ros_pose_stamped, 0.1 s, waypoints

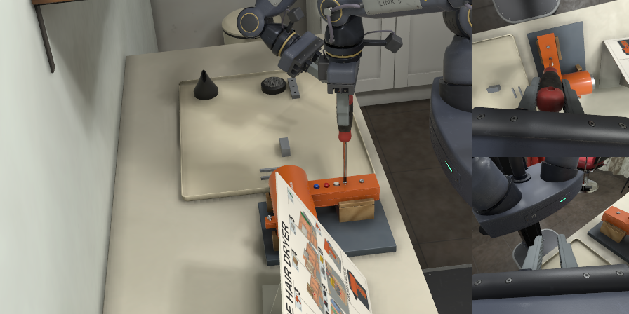R 370 -149 938, -72 54 -44, 60 80 0, 22. L 399 101 1012, 0 1 -100, 28 96 1, 31. Base. Camera 617 1322 1810, -1 -81 -58, -99 7 -9
right_pose: {position: {x: 0.3697, y: -0.1494, z: 0.9385}, orientation: {x: -0.269, y: -0.804, z: -0.167, w: 0.503}}
right_gripper: {position: 0.0219}
left_pose: {position: {x: 0.3987, y: 0.1009, z: 1.0123}, orientation: {x: -0.144, y: -0.990, z: -0.004, w: 0.001}}
left_gripper: {position: 0.0313}
base: {forward: 0.0000, left: 0.0000, turn_left: 0.000}

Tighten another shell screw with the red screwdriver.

right_pose: {position: {x: 0.3697, y: -0.1493, z: 0.9386}, orientation: {x: -0.268, y: -0.805, z: -0.166, w: 0.503}}
left_pose: {position: {x: 0.3966, y: 0.1008, z: 1.0107}, orientation: {x: -0.549, y: -0.836, z: -0.004, w: 0.002}}
left_gripper: {position: 0.0000}
base: {forward: 0.0001, left: 0.0005, turn_left: 0.001}
